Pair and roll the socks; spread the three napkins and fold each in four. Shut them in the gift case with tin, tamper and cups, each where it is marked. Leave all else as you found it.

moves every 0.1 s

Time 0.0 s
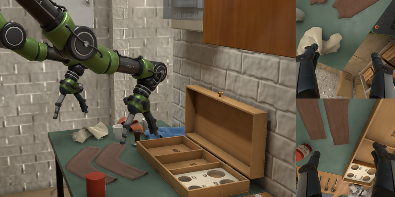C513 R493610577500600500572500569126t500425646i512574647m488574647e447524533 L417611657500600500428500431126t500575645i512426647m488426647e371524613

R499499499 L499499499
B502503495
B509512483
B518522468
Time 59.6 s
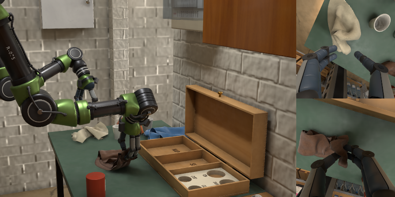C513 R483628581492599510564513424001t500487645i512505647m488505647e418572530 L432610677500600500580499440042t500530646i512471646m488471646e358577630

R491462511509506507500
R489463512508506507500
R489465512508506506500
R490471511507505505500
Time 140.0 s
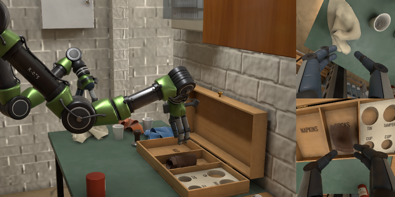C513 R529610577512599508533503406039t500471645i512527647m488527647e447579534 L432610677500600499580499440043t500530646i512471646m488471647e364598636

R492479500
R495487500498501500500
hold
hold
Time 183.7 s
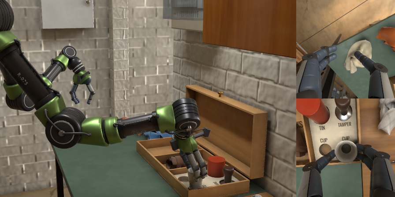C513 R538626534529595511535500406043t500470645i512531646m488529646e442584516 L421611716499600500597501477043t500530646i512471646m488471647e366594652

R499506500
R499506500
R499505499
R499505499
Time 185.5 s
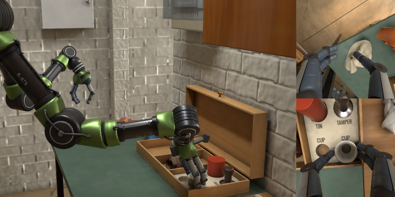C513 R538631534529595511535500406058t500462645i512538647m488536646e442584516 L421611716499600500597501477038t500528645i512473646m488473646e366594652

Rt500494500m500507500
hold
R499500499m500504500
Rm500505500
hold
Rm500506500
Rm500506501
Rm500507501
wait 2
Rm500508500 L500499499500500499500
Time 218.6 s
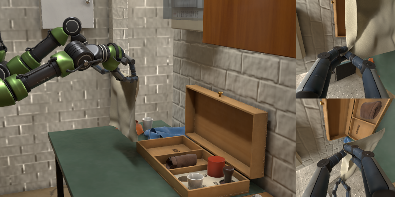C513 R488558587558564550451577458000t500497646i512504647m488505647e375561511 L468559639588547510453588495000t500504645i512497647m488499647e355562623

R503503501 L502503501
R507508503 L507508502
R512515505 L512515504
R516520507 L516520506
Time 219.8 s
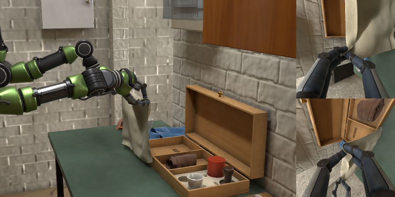C513 R498582591557565550451576458000t500497646i512504647m488505647e381562515 L478582642587548510452588495000t500504645i512497647m488499647e356562623

R480523492497498503500 L480523492500500503500
R475519491497498503500 L475519490500500503500
R472517489 L472517489500500503500
R471516489498498502500 L472515489499501503500
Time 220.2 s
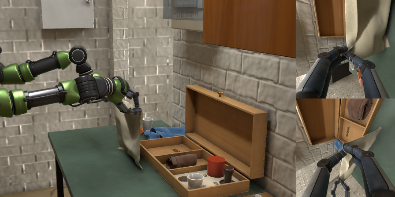C513 R489589588554568549450573454000t500497646i512504647m488505647e375561512 L470589639585551510449586495000t500504645i512497647m488499647e348562622

R472516489498498502500 L473516490499501504500
R473518490498498502500 L473517490
R474519490498498502500 L473518490500501504500
R474519490498498502500 L473519490500502504500
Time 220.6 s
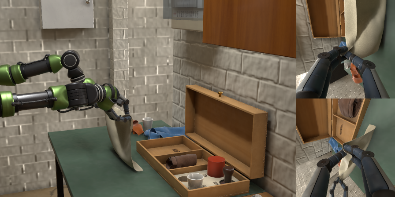C513 R480595585552570549449571452000t500497646i512504647m488505647e368559508 L461595635583555508446584495000t500504645i512497647m488499647e340562621

R473518490498498502500 L473518490500502504500
R473518490 L473519490500502503500
R473518490498498502500 L473518490500502503500
R473520489 L474518490500502503500
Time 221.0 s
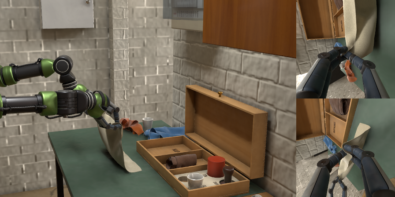C513 R472601581549572548449569449000t500497646i512504647m488505647e362557504 L452602632581558506442581496000t500504645i512497647m488499647e332560621

R474520490498498502500 L474519490499502504500
R474520490 L474520490499502504500
R475520490498498502500 L474520490500502503500
R475520490498498502500 L474520490500502503500
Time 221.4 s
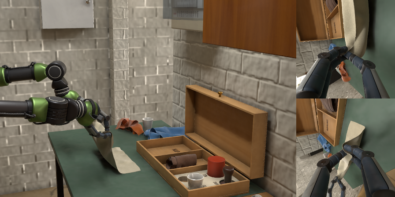C513 R463608578547574548448567447000t500497646i512504647m488505647e357554500 L443609629579561504439579497000t500504645i512497647m488499647e325559621

R475521490498497502500 L475521491500502503500
R475521491498497502500 L476521491500502503500
R476522491497497502500 L476522491500502503500
R477522491497497502500 L476522491500503502500
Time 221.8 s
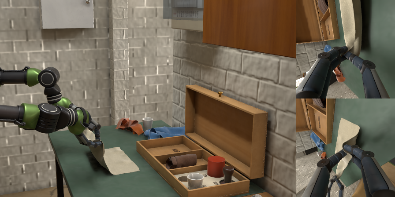C513 R455616575543577547449564443000t500497646i512504647m488505647e353552498 L435616626577564502436577498000t500504645i512497647m488499647e319557621

R477523491497497503500 L476522491500503502500
R476523491497497503500 L476522491500503502500
R477522491497497503500 L476522491500502503500
R476523491497497503500 L477522492500502503500
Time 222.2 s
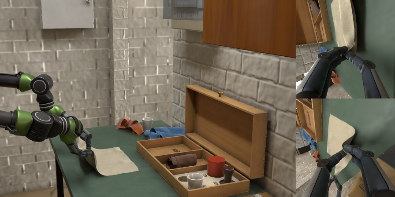C513 R447623572539580546448560439000t500497646i512504647m488505647e351550496 L427623623575566500434575500000t500504645i512497647m488499647e313555622

R477522491498497502500 L477523492500503503500
R476523491498497502500 L477523491500503503500
R477523491498497502500 L477523491500503503500
R477523491497498502500 L477523491500503503500
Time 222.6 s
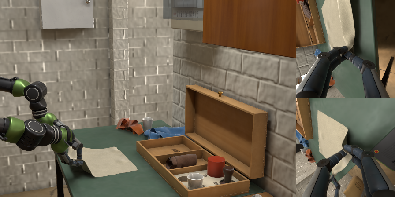C513 R439631569536582545449558436000t500497646i512504647m488505647e349549494 L419631619573568498432573503000t500504645i512497647m488499647e310553625

R477522491497498502500 L478522492500503503500
R476522491497498502500 L478522492500503503500
R476522491 L477521491
R476520491499499501500 L476520491500502502500
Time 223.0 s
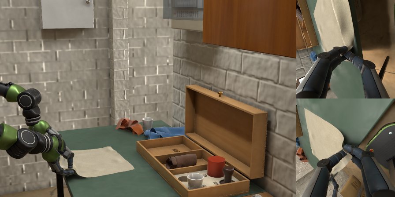C513 R431639566533584544449555434000t500497646i512504647m488505647e349548490 L412639617571570496430571505000t500504645i512497647m488499647e307552628

R479517492 L479517492
R483513493 L483512494
R490508496 L489508497
R495504498
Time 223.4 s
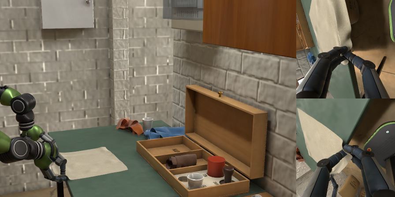C513 R425643564533584544449555433000t500497646i512504647m488505647e352547484 L406643615570571495429570505000t500504645i512497647m488499647e305550632

hold
hold
R500500500
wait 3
R501500501 L502500499
hold
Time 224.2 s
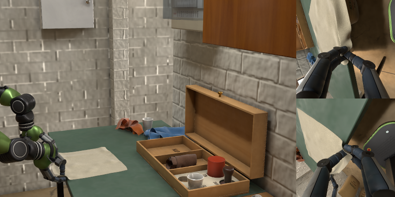C513 R425643564533584543449554433000t500497646i512504647m488505647e353547483 L406643615570571495429570505000t500504645i512497647m488499647e305550632

L502500500
R501501500
hold
hold
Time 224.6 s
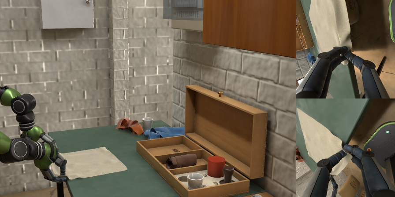C513 R426643564533584543449555433000t500497646i512504647m488505647e353547484 L407643615570571495429570505000t500504645i512497647m488499647e306550632

hold
Rt500524485i500482490m500482490 Lt500478487i500519490m500519489
Rt500510492i500494495m500493495 Lt500491493i500506495m500505495
Rt500488498i500512499m500511499 L500501500t500512499i500488499m500486499
Rt500478500i500522500m500519500 Lt500518500i500482500m500480500
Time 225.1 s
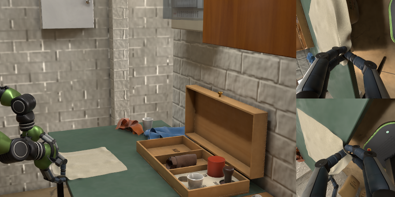C513 R426643564533584543449554433000t500493644i512509646m488508645e353547484 L407643615570571495429570505000t500508643i512493646m488494646e306550632

Rt500477501i500522501m500519501 Lt500526502i500482500m500481500
Rt500482501m500516501 Lt500518502i500482501m500482501
Rt500492500i500506500m500508500 Lt500509501i500490500m500490500
Rm500504500 Lt500502500
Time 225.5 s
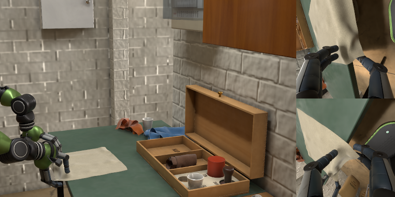C513 R426643564533584543449554433038t500472645i512527647m488526646e353547484 L407644615570571495429570505038t500529646i512474647m488474647e306551632

hold
R500501500 L500501500
R500502500
R500503500 L500502500
L500502500
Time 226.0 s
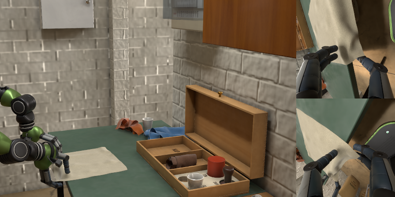C513 R426644564533584543449555433038t500472645i512527647m488527646e353548484 L407644615570571495429570505038t500528645i512473646m488473647e306551632

R500502500 L500502500
hold
R500501500 L501501500
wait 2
L500500500
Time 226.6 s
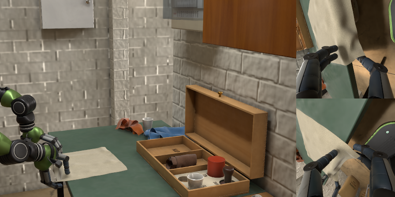C513 R426644564533584543449554433038t500472645i512527647m488527646e353548485 L407645615570571495429570505038t500528645i512473646m488473647e306551632

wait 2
Rt500504500i500495500m500495500 L499500500t500495500i500505500m500505500
R499500500 L498500499
R498500499t500504500i500495500 L497501499m500505500
Rt500504500i500495500m500495500 L496501499t500495500i500505500m500505500
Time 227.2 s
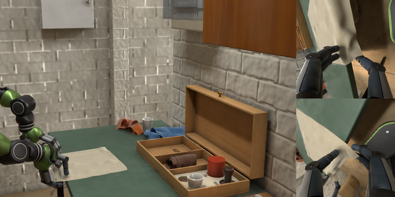C513 R425644564533584543449554433030t500475645i512522647m488523646e354548484 L406645614570571495429570505029t500524645i512477646m488478647e306551632

R498500498t500504500i500495500m500495500 L495501499t500495500i500504500m500505500
R498500499t500504500i500495500m500495500 L494501498i500505500m500505500
R497500499t500504500i500495500m500495500 L495501498t500495500i500505500m500505500
R497500499t500504500i500495500m500495500 L495501498t500495500i500504500m500505500
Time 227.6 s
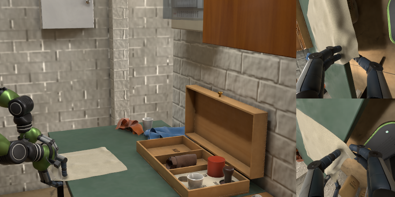C513 R424645563533584543449554433019t500480645i512516647m488517647e354547483 L404645614570571495429570505018t500518645i512483646m488483647e305550634

Rt500504500i500495500m500495500 L495501499t500495500i500505500m500505500
R498500499t500504500i500495500m500495500 L495501498t500495500i500505500m500505500
R498500499t500504500i500495500m500495500 L495501498t500495500i500505500m500505500
Rt500504500i500495500m500495500 Lt500495500i500505500m500505500
